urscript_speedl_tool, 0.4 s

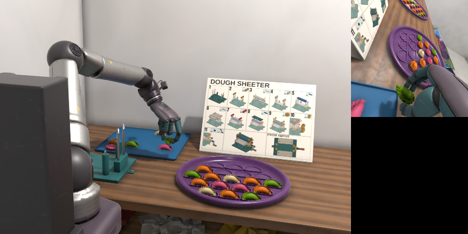R -8 465 1318, -1 100 0, 84 1 -54, 29, tips 15 24 124, 24 67 125, 7 68 125, -9 41 61, -21 40 55. Base. Camera 547, 1 28 96, 100 -3 0

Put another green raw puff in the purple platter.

speedl(in_tool([-0.007, 0.201, 0.001, 0.01, 0.02, 1.11]), a=5)
rq_move(218)
set_thumb([0.000, 0.000, 0.000])
set_index([0.000, 0.000, 0.000])
set_middle([0.000, 0.000, 0.000])
set_ring([0.000, 0.000, 0.000])
set_little([0.000, 0.000, 0.000])
set_base([0.000, 0.000, 0.000])
